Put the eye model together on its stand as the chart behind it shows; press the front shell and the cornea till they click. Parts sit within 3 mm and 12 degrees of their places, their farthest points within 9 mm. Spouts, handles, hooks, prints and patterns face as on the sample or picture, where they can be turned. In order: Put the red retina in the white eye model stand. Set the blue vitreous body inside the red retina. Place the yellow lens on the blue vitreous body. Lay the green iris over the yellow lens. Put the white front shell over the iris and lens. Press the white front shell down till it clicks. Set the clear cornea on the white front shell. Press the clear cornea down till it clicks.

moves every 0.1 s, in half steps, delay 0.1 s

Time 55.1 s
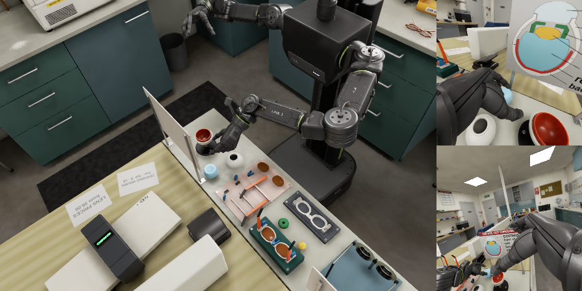C552 R462665504522542412418460460080t513490603i518589604m503590605r489590602l476588586e482707606 L468729422427568509511500599040t513497605i513425605m505463562r491467556l482467550e566690403

L539528434498470496500e518514491
L528528451500480498500e512512493
L517522473e508510496
hold
L506504496
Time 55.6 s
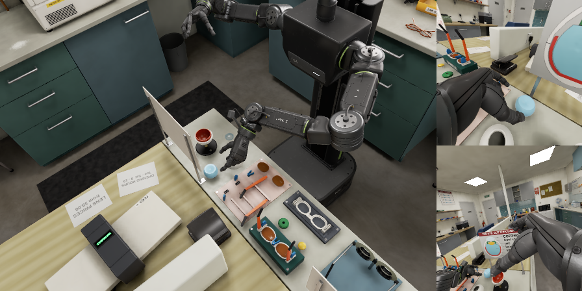C552 R462665504522542412418460460080t513490603i518589604m503590605r489590602l476588586e482707606 L473734412428569498497500600043t513498604i513423605m505463562r491466556l482467550e569692402

hold
hold
L502500500
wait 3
L490504500
L476512499
L454522498
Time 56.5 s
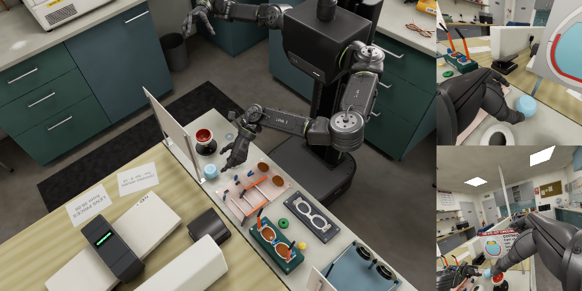C552 R462665504522542412418460460080t513490603i518589604m503590605r489590602l476588586e482707606 L472735412428569498497500600043t513498604i513423605m505463562r491466556l482467550e568692403

L440532499
L444538500
L460542500
L480538501
L494528500e484512511
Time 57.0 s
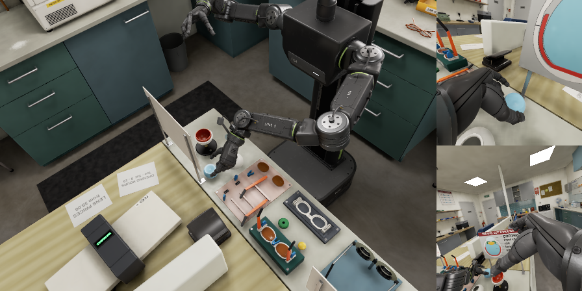C552 R462665504522542412418460460080t513490603i518589604m503590605r489590602l476588586e482707606 L462742412428570498497500600043t513498604i513423605m505463562r491466556l482467550e560697407

L500516500
L502506500
hold
Lt500495500i500505500
Lt500490500i500510500
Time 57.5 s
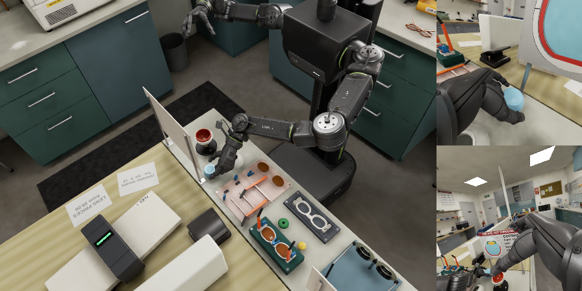C552 R462665504522542412418460460080t513490603i518589604m503590605r489590602l476588586e482707606 L461745412428569498497500600043t513498604i513423605m505463562r491466556l482467550e559698408

Lt500486500i500514500
Lt500497500i500504500r500500499
Lt500494500i500506500m500500498r500500498l501500498
Lt501489499i501510499m500500497r500500497
Li501511499l501500498
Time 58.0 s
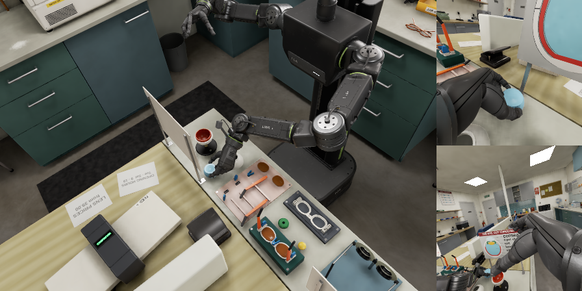C552 R462665504522542412418460460080t513490603i518589604m503590605r489590602l476588586e482707606 L461745412428569498497500600029t513489604i513433605m505463561r491467554l482467549e559698408

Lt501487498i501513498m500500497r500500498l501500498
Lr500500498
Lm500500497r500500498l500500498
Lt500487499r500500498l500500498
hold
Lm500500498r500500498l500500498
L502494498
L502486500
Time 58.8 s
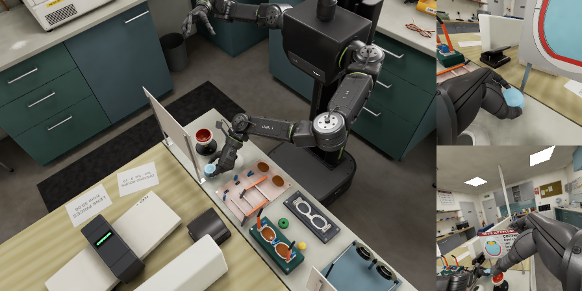C552 R462665504522542412418460460080t513490603i518589604m503590605r489590602l476588586e482707606 L461745412428569498497500600028t513488605i513434605m505463555r492467550l482467545e559698408

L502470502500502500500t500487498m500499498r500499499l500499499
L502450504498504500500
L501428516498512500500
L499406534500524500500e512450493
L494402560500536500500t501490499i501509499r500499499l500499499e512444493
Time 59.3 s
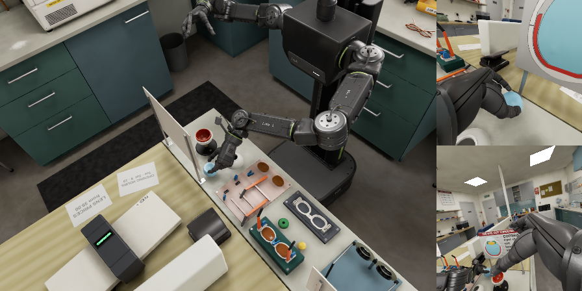C552 R462665504522542412418460460080t513490603i518589604m503590605r489590602l476588586e482707606 L461736413428570500500500600013t513479603i514444604m505462553r492466548l482466543e561693407

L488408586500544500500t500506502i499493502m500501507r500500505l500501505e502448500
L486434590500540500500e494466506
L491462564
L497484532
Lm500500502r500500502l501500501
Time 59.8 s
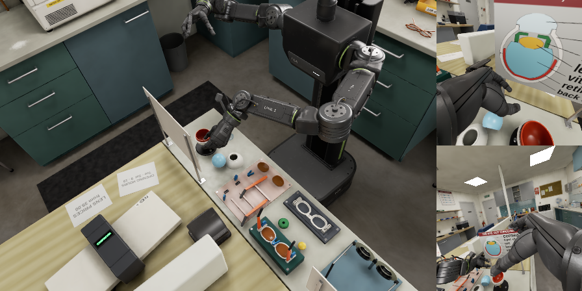C552 R462665504522542412418460460080t513490603i518589604m503590605r489590602l476588586e482707606 L458722428430570517524500597019t513482605i513438605m505463560r492466553l482467548e560686407

Ll501500501
Lm500500502
L510500496t500505500i500495500r500500501l500500501
L520500491t500511500i500489500
L537500484500498500500t500514500i500486500
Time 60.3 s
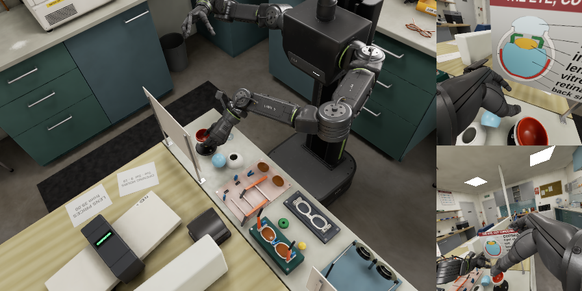C552 R462665504522542412418460460080t513490603i518589604m503590605r489590602l476588586e482707606 L459722428430570518525500597027t513488605i513433606m505463562r492466555l482467550e561686407

L553502476
L559502474500496500500
L557502474
L543502482e535498483
L528500489
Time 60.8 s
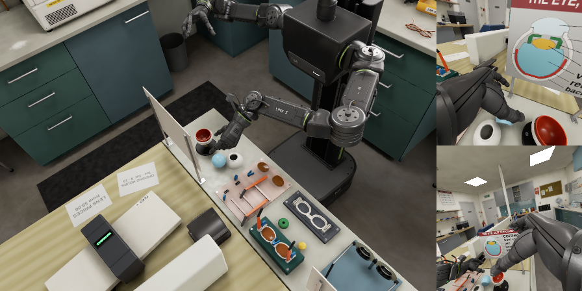C552 R462665504522542412418460460080t513490603i518589604m503590605r489590602l476588586e482707606 L469722424430570516523500597043t513498605i513423605m505463562r492466556l482467550e570687402

L514500495
hold
L504500498
hold
hold
L504498500
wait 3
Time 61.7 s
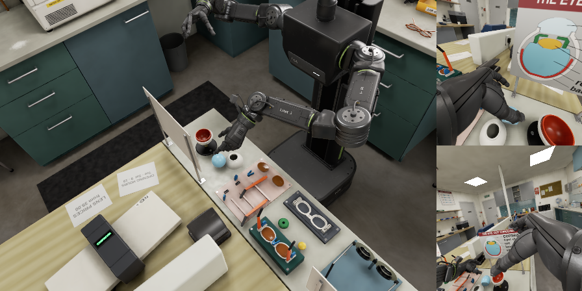C552 R462665504522542412418460460080t513490603i518589604m503590605r489590602l476588586e482707606 L471723423430570516523500597043t513498605i513423605m505463562r492466556l482467550e572686401

Lt500502500i501497500m500500506
Lt500506500i503493500m499496522
Lt500510499i505490499m499475537
Lt500509498i506492499m500456534
Lt500506498i504495499m501457518
Lt500503499m501471504
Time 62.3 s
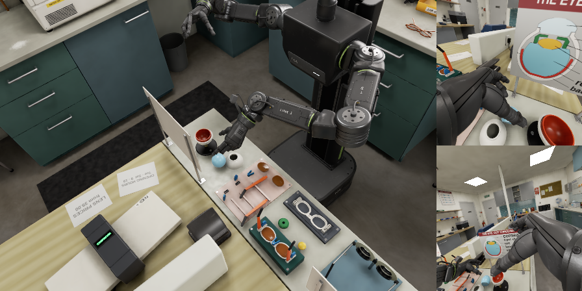C552 R462665504522542412418460460080t513490603i518589604m503590605r489590602l476588586e482707606 L471723423430570516523500597074t513508604i519412604m504431604r492466556l482467550e572686401

Lm501486500
hold
hold
hold
L504492502498502500500t500491501i500504501m500504500
L504488506492506500500t500490501i500509501m500505500
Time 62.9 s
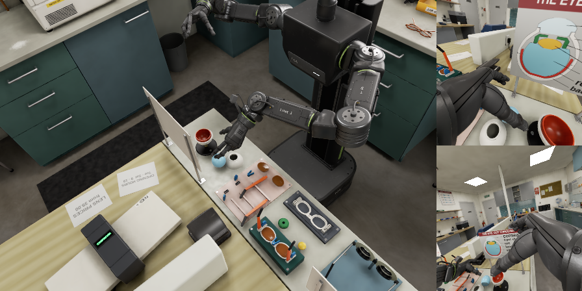C552 R462665504522542412418460460080t513490603i518589604m503590605r489590602l476588586e482707606 L471722423430570516523500597081t513508604i520412605m505412605r492466556l482467550e572686401

L504488508482514495500i500506501m500505500
L504496508472522491500i500505500m500505500
L504502506466528489500m500505500
L502506504462530488500t500495501m500502500e500482502
L502506504462532488500t500500501m500502500
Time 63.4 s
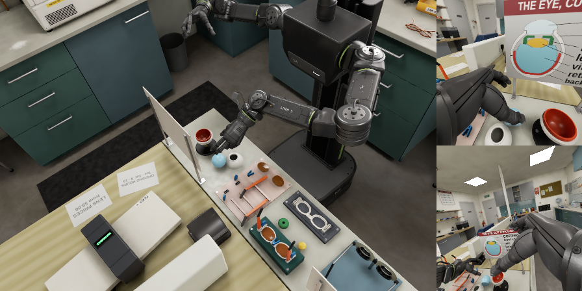C552 R462665504522542412418460460080t513490603i518589604m503590605r489590602l476588586e482707606 L471722424437576513537515592067t513500604i520421605m505419605r492466556l482467550e572684401

L502506504462532488500t500501500
L504504504462532488500
L504506504462530488500
L502506504462530488500
L502506504463530486500e498480504
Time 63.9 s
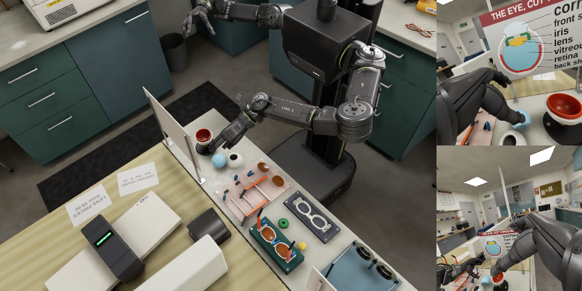C552 R462665504522542412418460460080t513490603i518589604m503590605r489590602l476588586e482707606 L471724425446584504558534574067t513500604i520421605m505420605r492466556l482467550e572680401

L502506506463532486500
L502506506462532488500
L504506506462532488500
L504506504462532488500e498478506
L504506504462530488500
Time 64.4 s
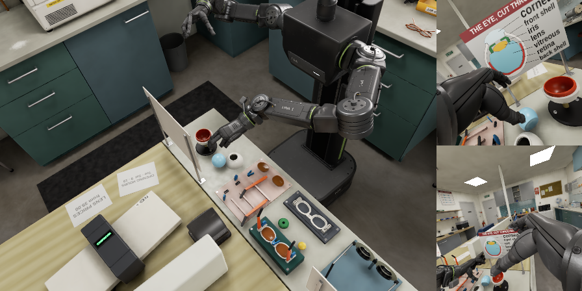C552 R462665504522542412418460460080t513490603i518589604m503590605r489590602l476588586e482707606 L471725426453588492575544549068t513501604i520421605m505420605r492466556l482467550e572677402

L502506504462530488500
L502506504462530488500
L502508504461532486500
L504506504460532488500
L504508504462532488500e494474512
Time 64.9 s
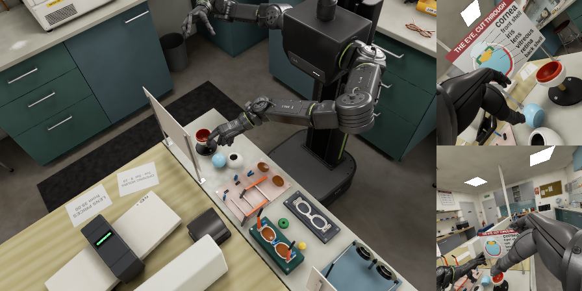C552 R462665504522542412418460460080t513490603i518589604m503590605r489590602l476588586e482707606 L471727426458588478587546518068t513501604i520421605m505420605r492466556l482467550e571672403

L504508506462530488500e494472512
L504508506463530486500
L504508506463530486500
L504508504463530486500
L504508504462532488500
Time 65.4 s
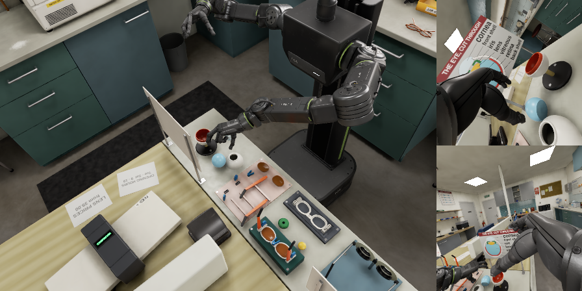C552 R462665504522542412418460460080t513490603i518589604m503590605r489590602l476588586e482707606 L472729427460584464591538488068t513501604i520421605m505420605r492466556l482467550e570667406

L504508504462532488500e494492506
L504508504462532488500e496496504
L504508502462530488500e496504500
L504510502462530488500e494494506
L504510502462530488500e494498504
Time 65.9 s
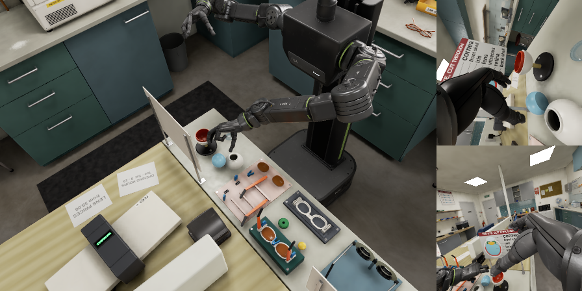C552 R462665504522542412418460460080t513490603i518589604m503590605r489590602l476588586e482707606 L472731427457576451588523459068t513501604i520421605m505420605r492466556l482467550e569666407

L504510504463532486500e494494506
L504508504463532486500e494498504
L504508504463532486500e492496506
L506508502462530488500e492496506
L506510502462530488500e492494508
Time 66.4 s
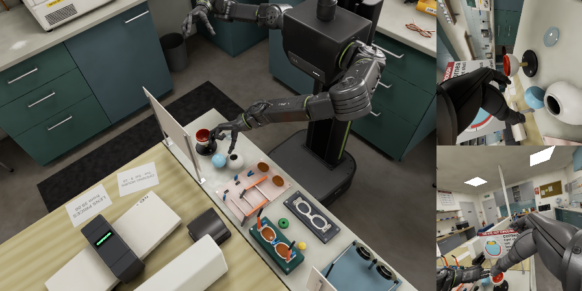C552 R462665504522542412418460460080t513490603i518589604m503590605r489590602l476588586e482707606 L472732428452566442578501437068t513501604i520421605m505420605r492466556l482467550e568665408

L506512502462530488500e492494508
L504514502464530489500e490500506
L504516502468526491500e490506504
L504516502478518493500e492516498
L504514502e496520494
